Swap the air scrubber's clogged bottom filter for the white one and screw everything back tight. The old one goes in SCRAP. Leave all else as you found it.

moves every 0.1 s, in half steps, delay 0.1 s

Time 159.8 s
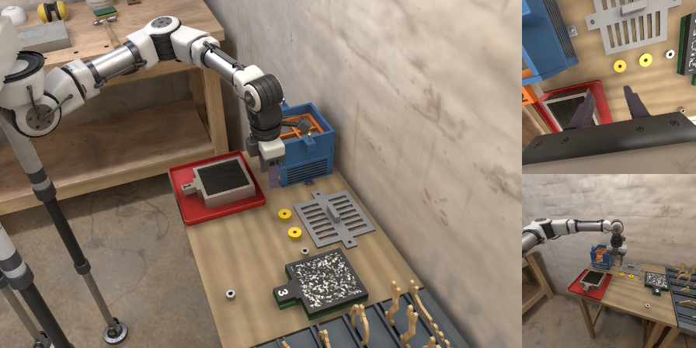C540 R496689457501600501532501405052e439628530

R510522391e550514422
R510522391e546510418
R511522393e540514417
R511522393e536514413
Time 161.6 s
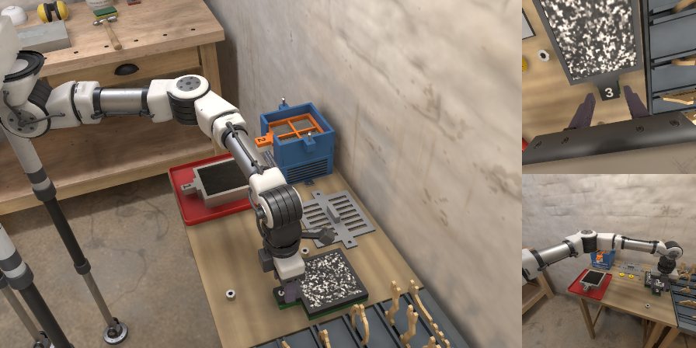C540 R501705400501600500532500405052e456639478

R500520500499498501500
R500540500
R499536501
R499516499
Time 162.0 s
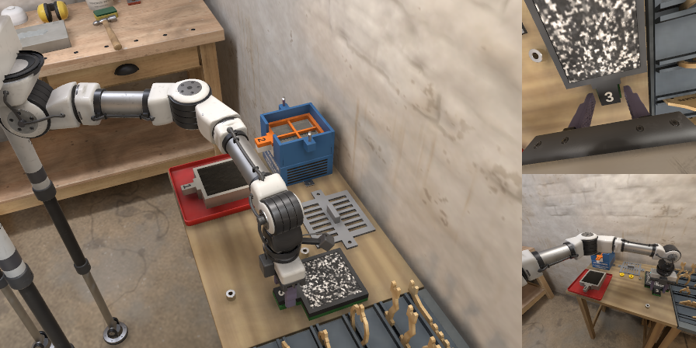C540 R501711400500600500533500405052e456642478

hold
hold
R500500500500500500472
hold
hold
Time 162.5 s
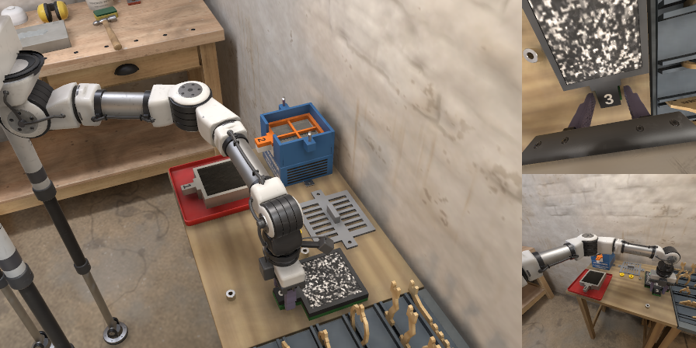C540 R501711400500600500533500405045e456642478

hold
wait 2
R501496501
R500480506
R500460514e501472516
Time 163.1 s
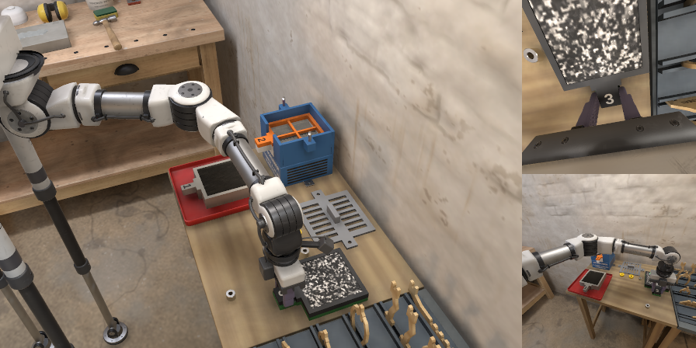C540 R501710400500600500533500405035e456642479

R498444541e499460542
R494438569501500499500
R492438588
R492440590503500500500
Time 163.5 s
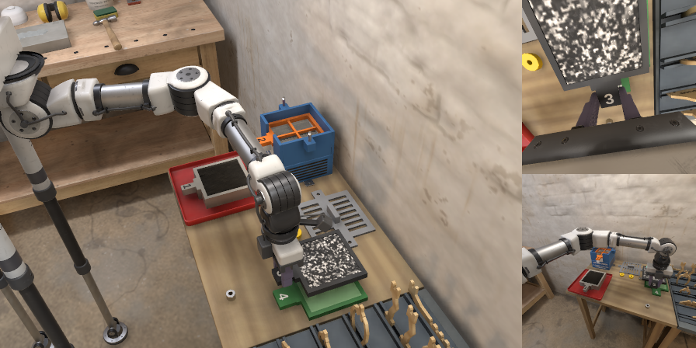C540 R500699411501600500533500405035e455634492

R494440592504500499500e481464579
R492442590e476458579
R492442593501500499500e471460577
R492442593501500499500e467466576
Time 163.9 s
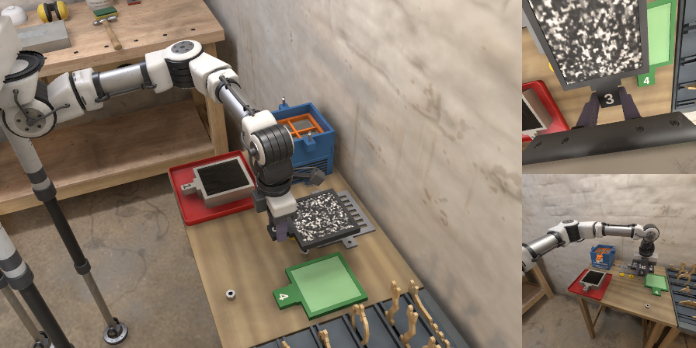C540 R499687430502600501533501405035e450626509

R492442593503500497500e466468569
R492442593e463470566
R492448596e459470564
R492454599503500500500
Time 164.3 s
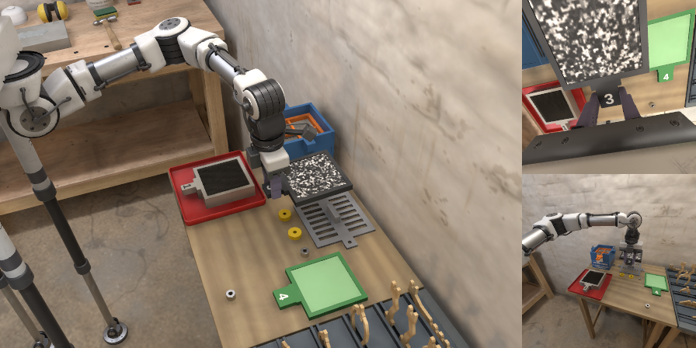C540 R497675450503600503533502405035e441620524

R492464602504500499500
R492474604
R492486607503500497500e445494564
R490494609e442494561
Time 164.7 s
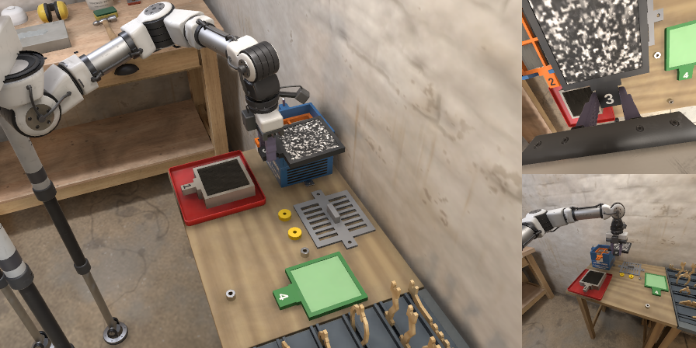C540 R495668472504600504533503406035e430618538

R490498609e444502557
R491502606501500499500e445508553
R491514597503500497500e451512544
R493526582e457512536
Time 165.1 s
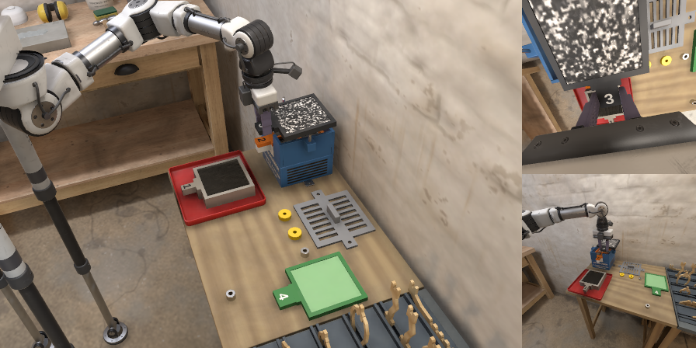C540 R493668494505600505532503405035e419619549

R496538551
R498540518
R501530501
R500514500
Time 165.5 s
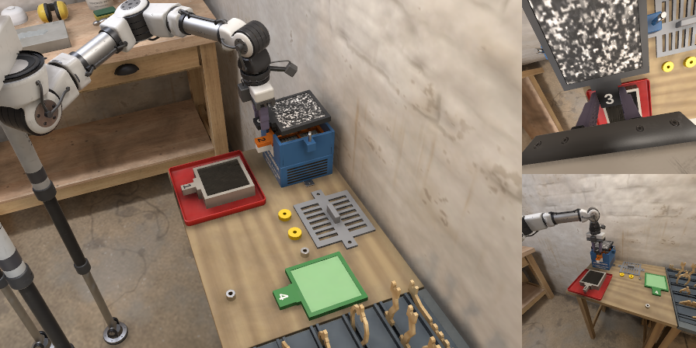C540 R492676503505600506532504405035e415623552

R500504500
hold
hold
hold
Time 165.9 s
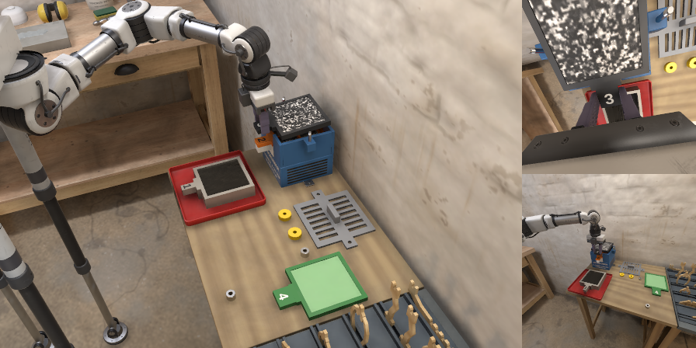C540 R493677503505600506533504406035e415624552

hold
R500500500
R501506499
R501508499
R499508499
hold
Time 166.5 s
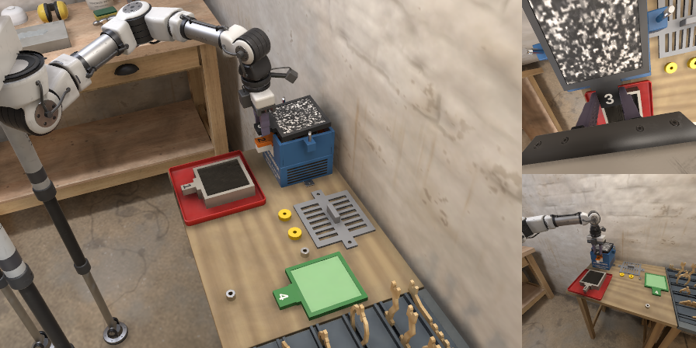C540 R493679503505600506533504406035e416624552

R497502497
R497502497
R497506497497500500500
R499506501494500500500
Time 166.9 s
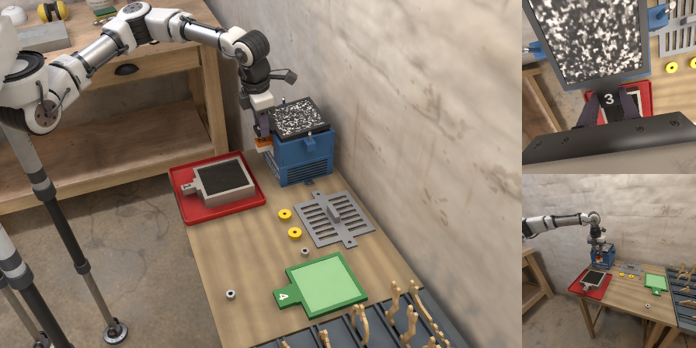C540 R492679503505600506533504406035e415625553

R499506501493500501500
R500504500494500506500
R500504500496500507500
R500506500
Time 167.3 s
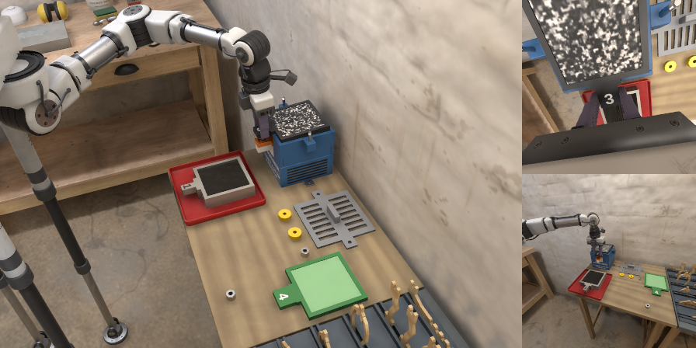C540 R492681503502600501532500405035e416627553

R500508500499500501500
R500510500
R500510500
R500510500
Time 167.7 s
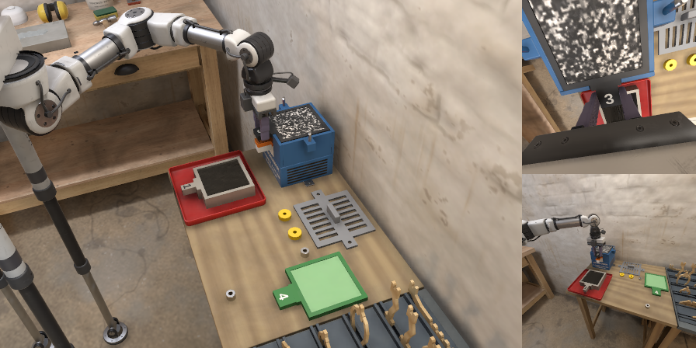C540 R492683503501600500532500405035e416629553

R500510500
R500512500e501498499
R500512500
R500506500500500500500
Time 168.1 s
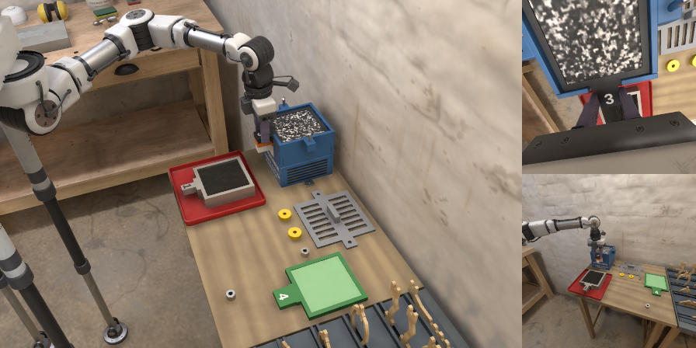C540 R492686503501600500532500405035e416629553

R500502500
hold
hold
R500502500500500500514
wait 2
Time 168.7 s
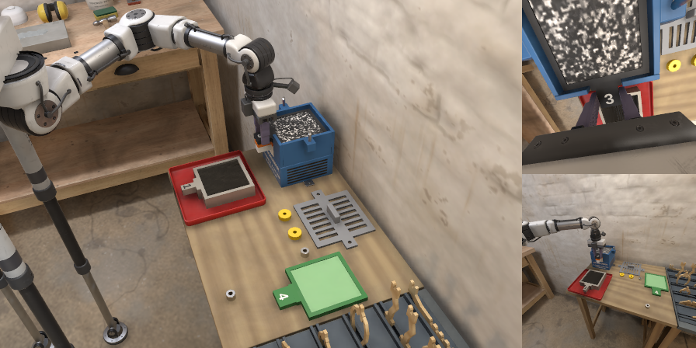C540 R492686503500600500532500405035e416629553

hold
hold
hold
R500488500
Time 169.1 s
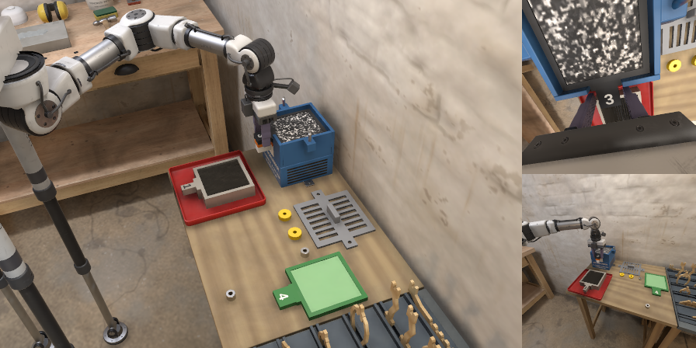C540 R492686503500600500532500405049e416629553

R500468500
R502460484
R504470455
R507490424500500500511e537486470
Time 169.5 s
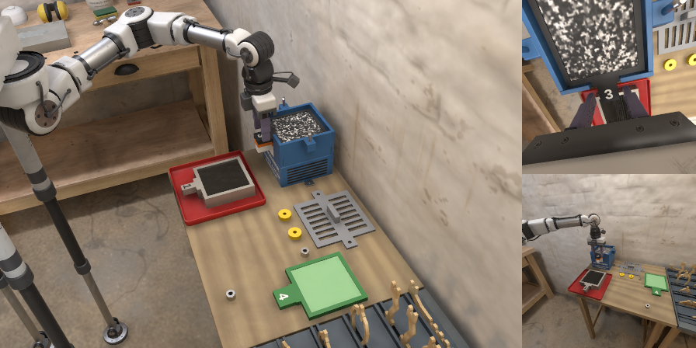C540 R492680501501600500532500405049e418626551

R511508401
R511520393
R511526390e558512448
R510528391e558508442
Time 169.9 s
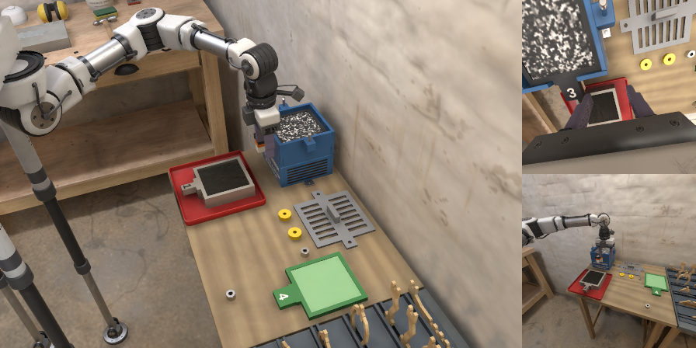C540 R494682480500600500532500405060e430627541

R510530391e557508435
R510532391e554514432
R511530393e551518429
R511530393e550514422
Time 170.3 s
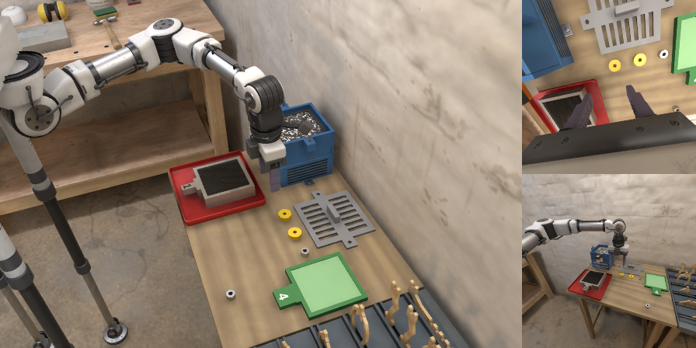C540 R496688457500600500532500405060e441629526

R508532393
R508532393
R509532394e537518412
R511530393500500500500e533516405
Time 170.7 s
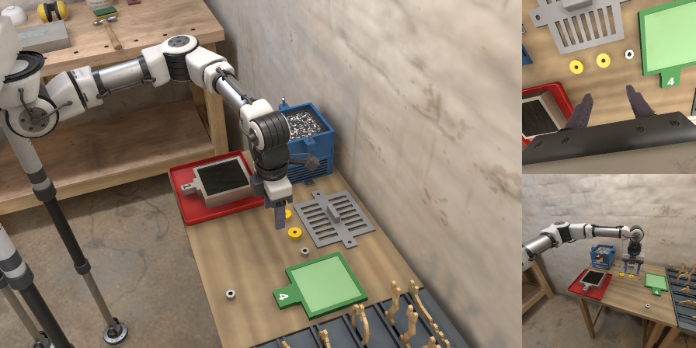C540 R498695434500600500532500405060e450633508

R510530391e528520402
R508532393e521522403
R509534397e513518404
R508536415
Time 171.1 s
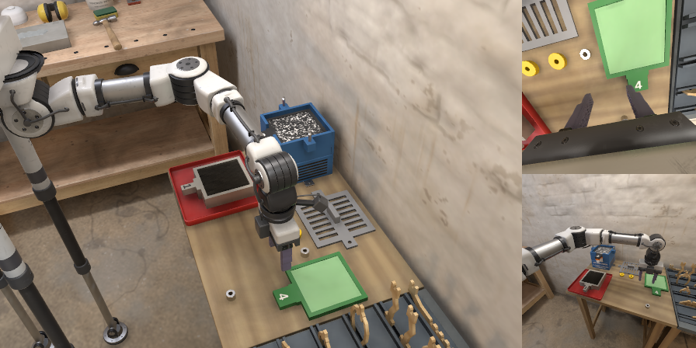C540 R500701411500600500532500405060e455637487

R506534442
R505526470
R502516490
R500508500
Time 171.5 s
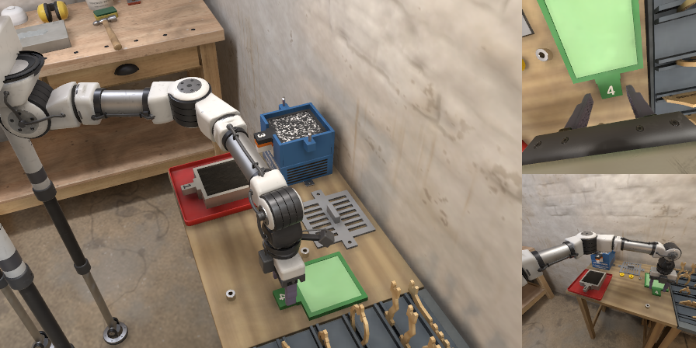C540 R501708400500600500532500405060e456641478

hold
R500500500
R500500500
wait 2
R499520499
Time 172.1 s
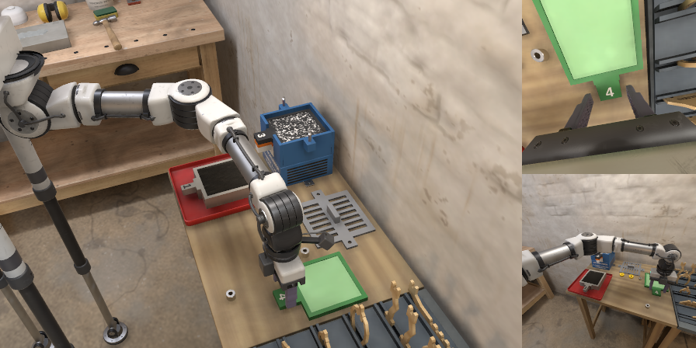C540 R501709400500600500532500405060e456641478

R499538499
R500534500
R500516500
hold
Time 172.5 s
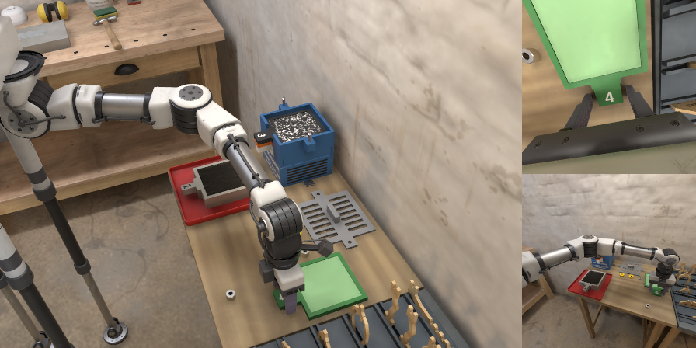C540 R501714400500600500532500405060e455645478

hold
R501500499500500500472
hold
R500500500
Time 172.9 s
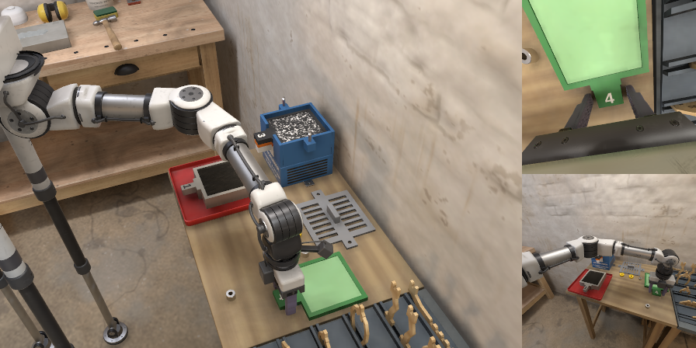C540 R501715400500600500532500405060e455645478

hold
hold
hold
R500496500
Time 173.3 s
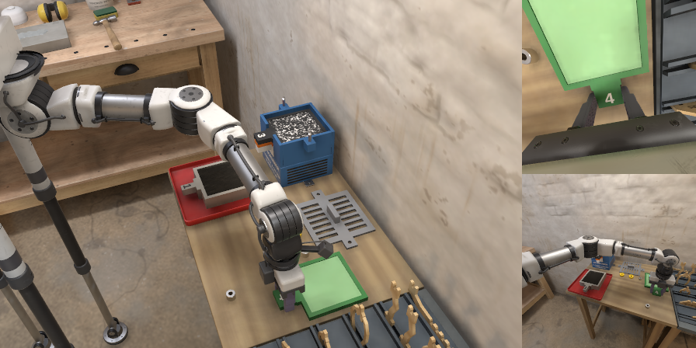C540 R501715400500600500532500405043e455645478

R498480504e501484504
R498458513e501472516
R499440540e502462540
R497434566
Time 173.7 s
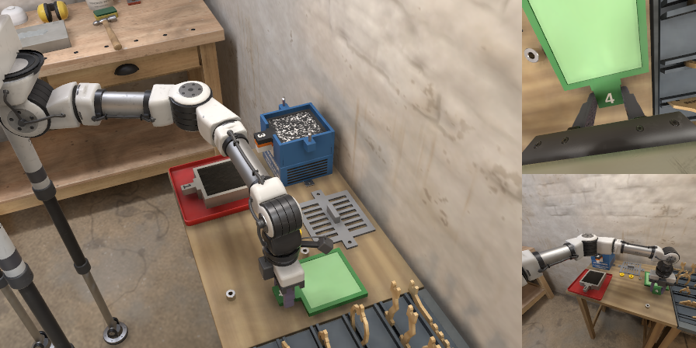C540 R501709402500600500532500405043e456640482

R492434585503500500500
R492436590
R492438590503500500500e481462582
R494438592501500499500e477460580
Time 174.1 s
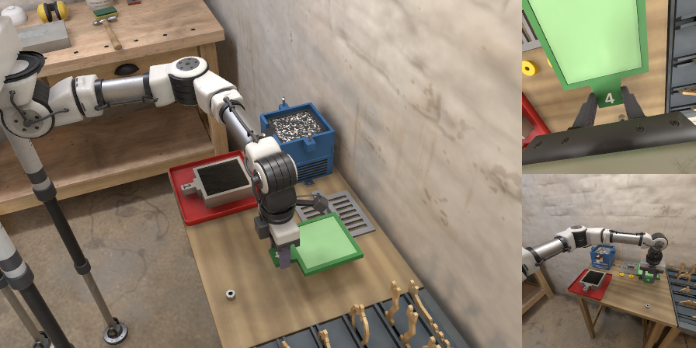C540 R499695420501600501532501405043e453632500

R492440593e473462579
R491440592503500500500e469466574
R494440592504500499500e466466569
R494442592e463468566
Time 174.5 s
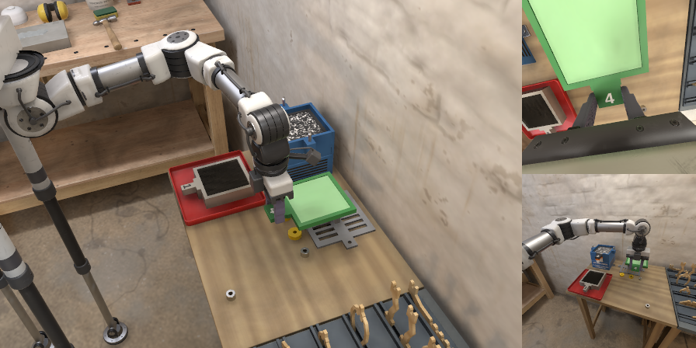C540 R498682439502600502532502405043e446625516

R492444596501500499500e459470567
R491450597501500499500e455478568
R492462602e452482565
R492472604503500500500e451484561
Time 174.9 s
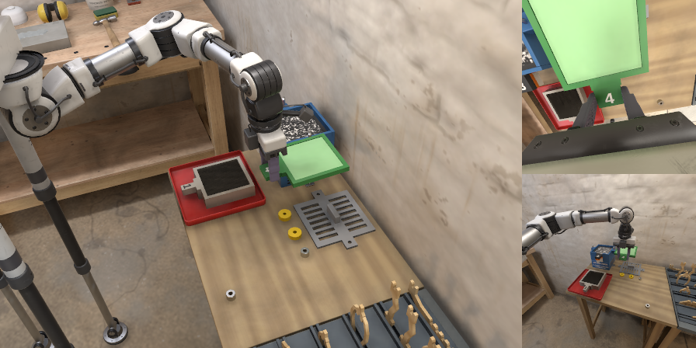C540 R496671460503600503532502405043e437619531

R492484607504500499500e446492562
R490492609e445500561
R489498610501500499500e441502559
R490502609501500499500
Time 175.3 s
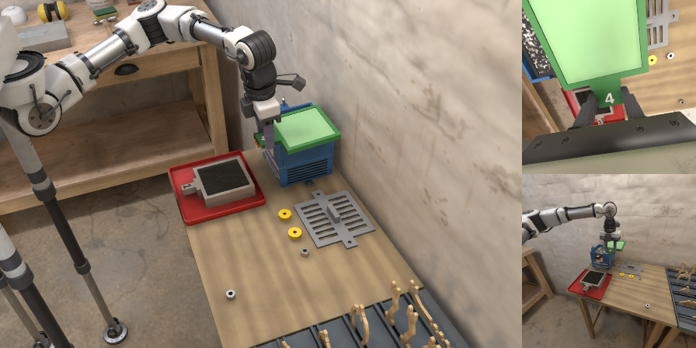C540 R494668483504600505532503405043e425619544

R492514599
R494528586503500500500
R497538552e473514523
R500542520501500499500
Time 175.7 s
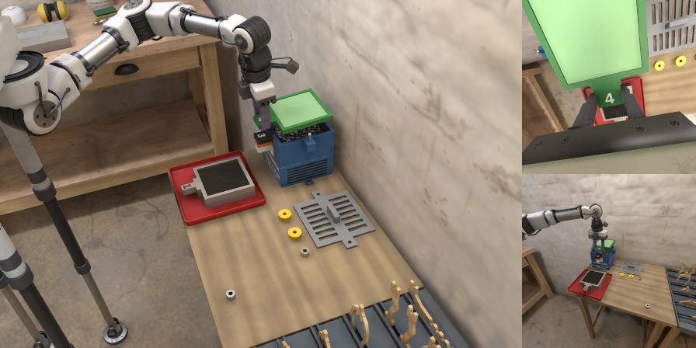C540 R493673503505600506532504405043e416622552

R499530501
R500516500
hold
hold
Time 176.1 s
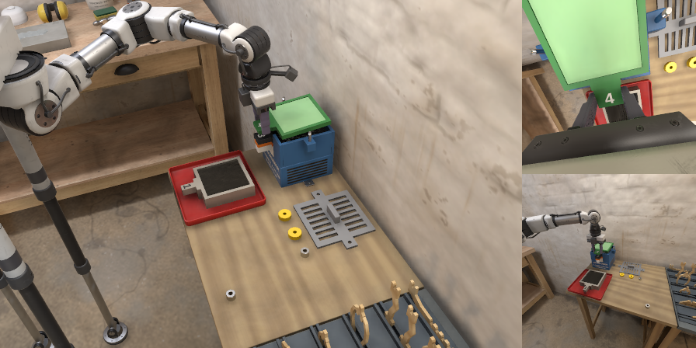C540 R493677504505600506532504405043e416624552

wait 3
R499502499
R499508499
R500512500
R500510500
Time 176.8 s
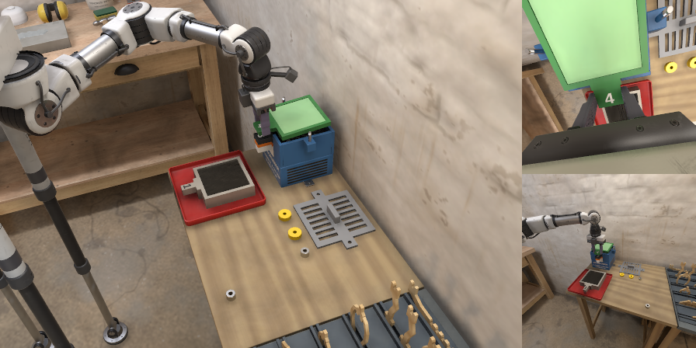C540 R493678503505600506532504405043e416625552

R499506499
R497502497
R497502497
R499504499497500500500
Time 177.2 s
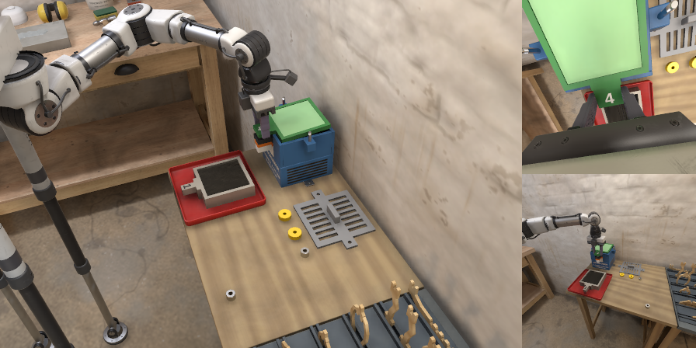C540 R492680503505600506532504405043e416626552

R497506500494500500500
R499506501493500501500
R499506501493500504500
R500506500494500506500
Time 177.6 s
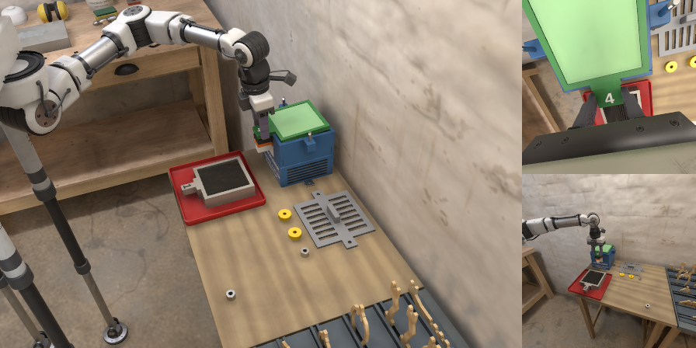C540 R492681503505600502532501405043e415628553

R499504499497500506500
R500504500
R500506500500498503500
R500506500
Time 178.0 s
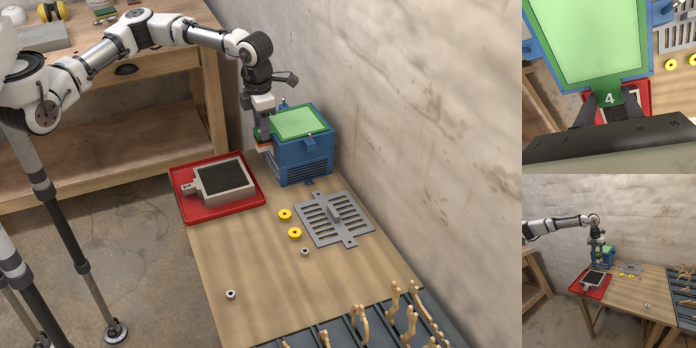C540 R492682503501600500532500405043e416629553

R500506500
hold
hold
R500500500
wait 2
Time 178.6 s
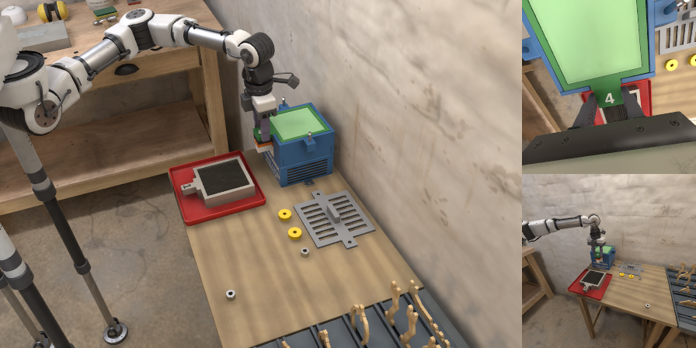C540 R492682503501600500532500405043e416629553

hold
R500500500500500500514
hold
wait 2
R500492500
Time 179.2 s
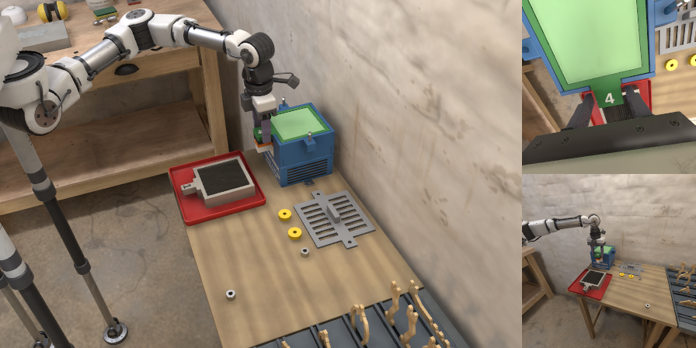C540 R492682503500600500532500405057e416629553

R500474500
R507464490
R528470468
R551482443500500500507
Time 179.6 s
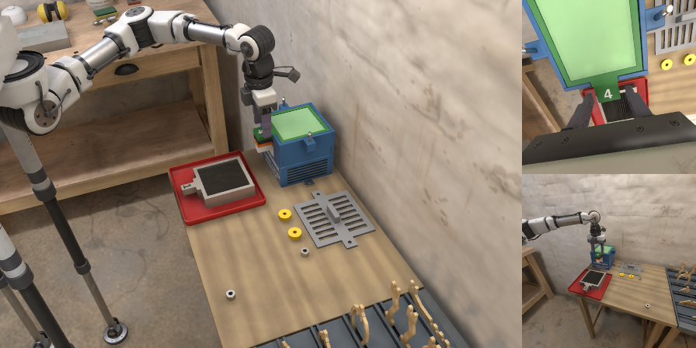C540 R494676500501600500532500405057e419626550

R568496427e574492435
R574504418e575492425
R575508414500500500500
R575514417
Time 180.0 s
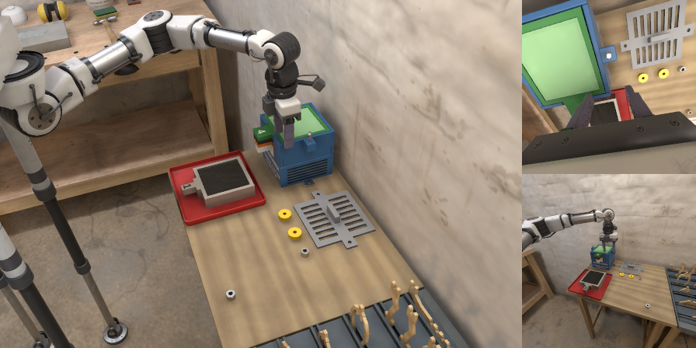C540 R509676484500600500532500405064e435626535

R574528418
R570546425
R562566432e549530415
R555578439e537532420
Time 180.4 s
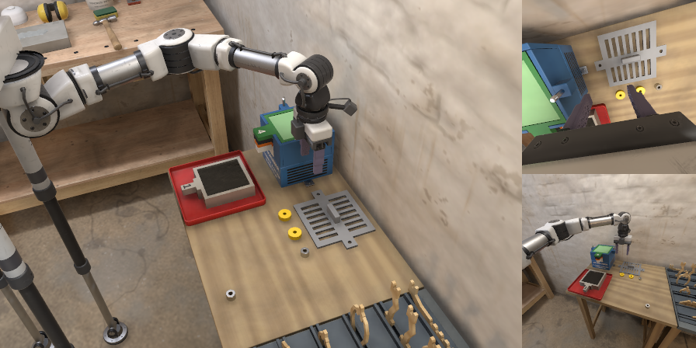C540 R524685467500600500532500405064e447631515

R548586446
R541584456
R528568471
R514548486
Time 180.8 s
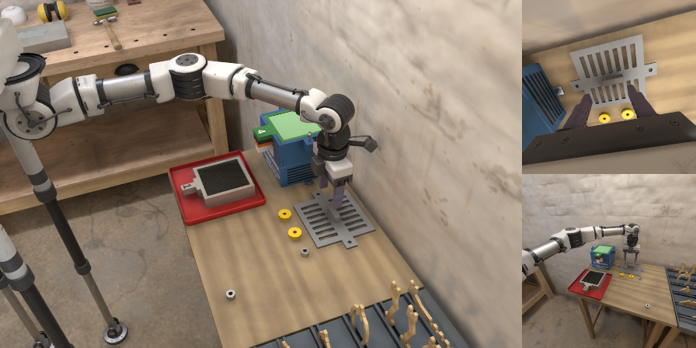C540 R532701458500600500532500405064e453640501

R507526496
R503512500500500500500
R500504500
hold
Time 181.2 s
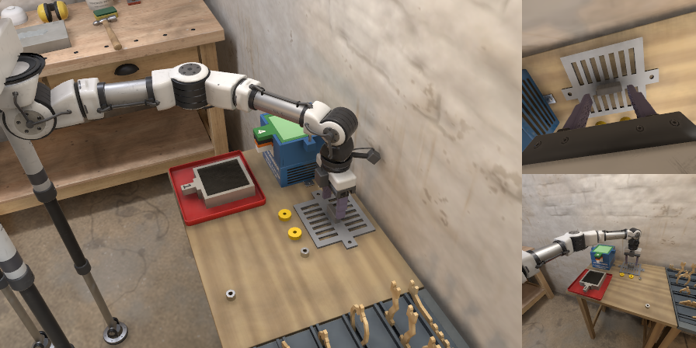C540 R533705457500600500532500405064e453642499

hold
hold
hold
R500514500
R501526501
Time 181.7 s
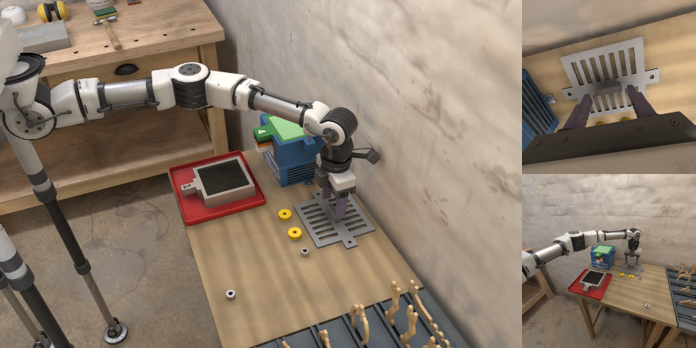C540 R533706457500600500532500405064e453642499

R501534501
R500530500
R500520500
R500510500
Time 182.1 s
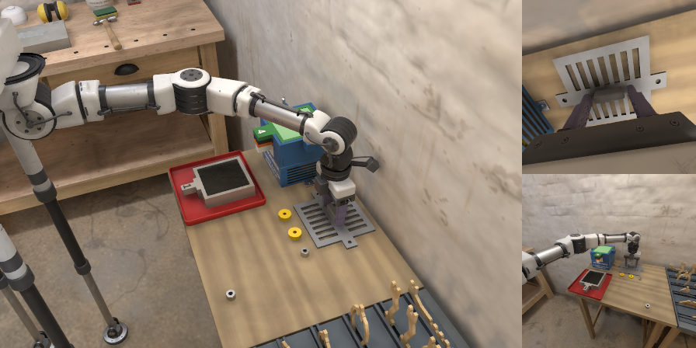C540 R533712457500600500532500405064e453646499

hold
R500502500
R500500500500500500473
R500500500
hold
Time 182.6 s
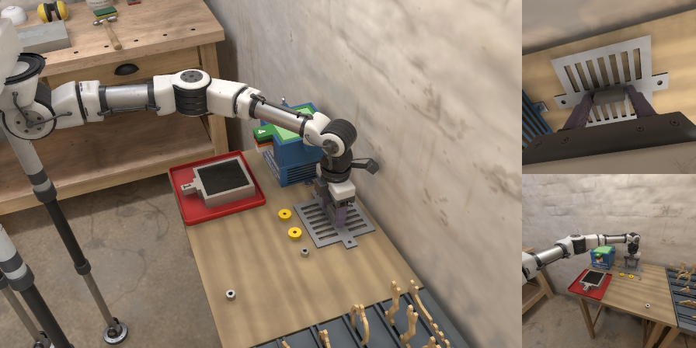C540 R533712457500600500532500405061e453646499

hold
hold
hold
R500498500
R500480500
